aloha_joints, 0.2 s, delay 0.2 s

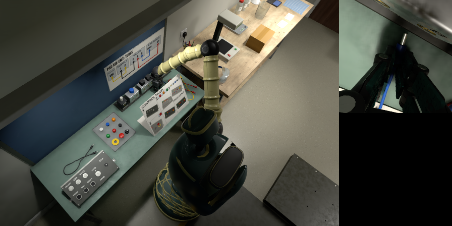R joints 146 31 5 115 -47 -39 18, 654 -362 20, 0 0 -100, 14 -99 0, 13. Torso joints 555. Base. Camera -24 521 1603, 25 -42 -87, -78 -62 8
[2.551, 0.533, 0.089, 2.006, -0.828, -0.688, 0.318, 0.11, 0.555, 0.000, 0.000, 0.000]

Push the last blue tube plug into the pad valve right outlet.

[2.592, 0.515, 0.073, 2.016, -0.781, -0.701, 0.383, 0.00, 0.555, 0.000, 0.000, 0.000]
